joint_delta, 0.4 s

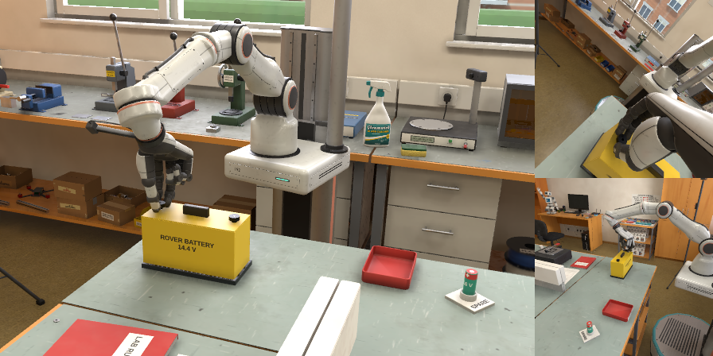R joints -7 52 55 -60 139 114, 646 31 156, 1 2 -100, -94 -33 -1, 14, tips 22 50 176, 33 84 177, 9 86 177, -14 57 87, -30 57 78. Torso joints 525. Base. Camera 1650 928 686, -81 -48 -33, -52 85 2

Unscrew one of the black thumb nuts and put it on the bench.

R420355745477155361486t500519494i499492498m499489496r500502494l500502495 B500500500
